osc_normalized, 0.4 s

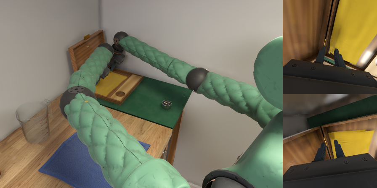R 1146 -289 964, 34 17 -93, -83 -41 -37, 28. L 1058 -125 968, 33 16 -93, -83 -41 -37, 28. Base. Camera 15 464 1719, 61 -55 -57, -64 -77 6

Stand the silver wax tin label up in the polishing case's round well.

[-0.039, -0.022, 0.089, 0.000, 0.000, 0.000, 0.49, -0.037, -0.019, 0.082, 0.000, 0.000, 0.000, 0.49, 0.000, 0.000, 0.000]
